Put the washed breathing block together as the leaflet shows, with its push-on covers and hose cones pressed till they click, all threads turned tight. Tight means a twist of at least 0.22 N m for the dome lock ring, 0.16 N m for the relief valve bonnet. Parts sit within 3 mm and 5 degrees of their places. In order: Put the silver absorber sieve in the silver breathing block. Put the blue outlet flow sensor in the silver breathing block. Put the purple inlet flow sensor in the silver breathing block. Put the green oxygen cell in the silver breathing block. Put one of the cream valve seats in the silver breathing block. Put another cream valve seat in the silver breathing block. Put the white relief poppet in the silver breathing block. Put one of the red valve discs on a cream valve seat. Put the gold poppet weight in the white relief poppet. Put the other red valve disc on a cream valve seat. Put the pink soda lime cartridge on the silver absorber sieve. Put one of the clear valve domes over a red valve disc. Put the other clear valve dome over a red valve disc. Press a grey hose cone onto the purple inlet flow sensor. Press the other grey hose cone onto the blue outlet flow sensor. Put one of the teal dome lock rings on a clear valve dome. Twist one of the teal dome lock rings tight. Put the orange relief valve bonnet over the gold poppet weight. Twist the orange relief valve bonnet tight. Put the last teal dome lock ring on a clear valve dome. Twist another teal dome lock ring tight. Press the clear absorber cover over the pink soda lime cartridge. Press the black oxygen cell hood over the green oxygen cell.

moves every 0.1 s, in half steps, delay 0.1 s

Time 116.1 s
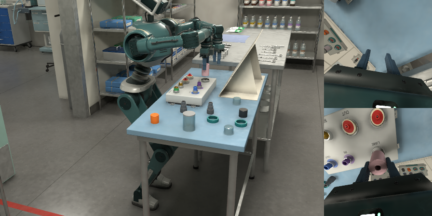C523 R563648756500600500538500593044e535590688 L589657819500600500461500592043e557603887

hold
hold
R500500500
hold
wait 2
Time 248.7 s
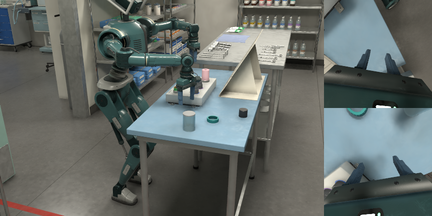C523 R527665661500600500434500425082e453605663 L550656834500600500461500592043e519604902

R502520458498490500500
R501510478498496500500
hold
hold
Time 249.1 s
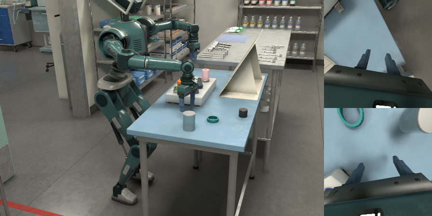C523 R527669653501600500440500420082e454607663 L551656834500600500461500592043e519604902

hold
B504500500
B516500500
B532500500
B545500500
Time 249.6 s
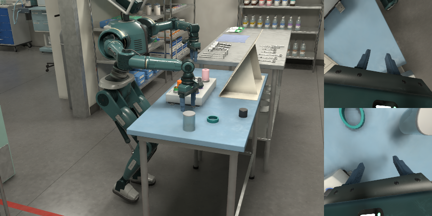C523 R529668652501600500440500420082e457607662 L552656833500600500461500592043e522604901

B552501500
R502502500 B551501500
B545500500
B533500500
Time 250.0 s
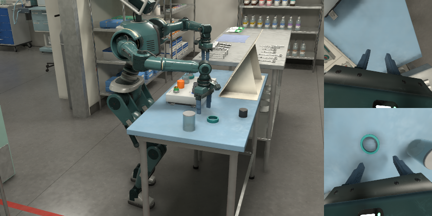C523 R550669645501600500439500420082e477607654 L573657825500600500461500592043e541604893

B517500500
hold
hold
hold
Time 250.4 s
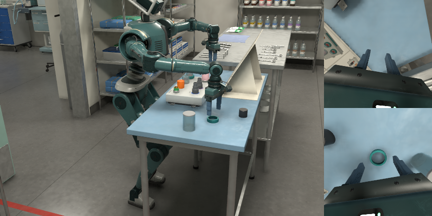C523 R559669641500600500440500420082e486607651 L582657822500600500461500592043e550604890

hold
hold
hold
hold
hold
